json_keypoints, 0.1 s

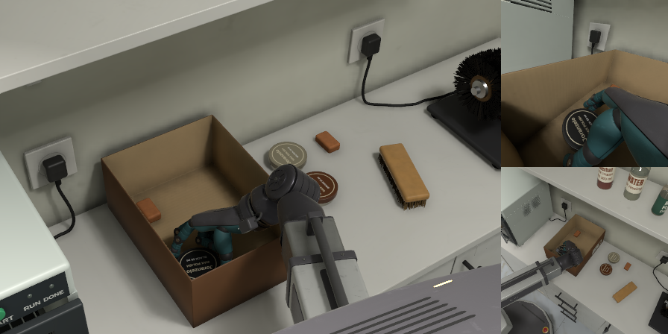R 609 -66 22, -17 46 -87, 93 36 1, 88, tips 15 -4 122, 23 98 121, 6 99 123, -9 31 78, -18 32 71. Camera -147 343 1096, 59 -40 -70, -54 -84 2
{"arm": {"points": [629.7, -121.8, 126.6, 558.9, -85.8, 21.8, 659.4, -47.1, 22.5], "thumb": [15.1, -3.8, 122.0], "index": [23.5, 98.4, 120.5], "middle": [6.1, 99.5, 122.6], "ring": [-8.5, 31.3, 78.4], "little": [-18.5, 32.2, 70.5]}}

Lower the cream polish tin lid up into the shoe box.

{"arm": {"points": [629.4, -121.7, 132.2, 558.6, -85.7, 27.3, 659.1, -47.0, 28.0], "thumb": [15.0, -4.4, 122.3], "index": [23.4, 98.7, 120.5], "middle": [6.1, 99.8, 122.7], "ring": [-8.5, 31.2, 78.2], "little": [-18.2, 32.5, 70.9]}}
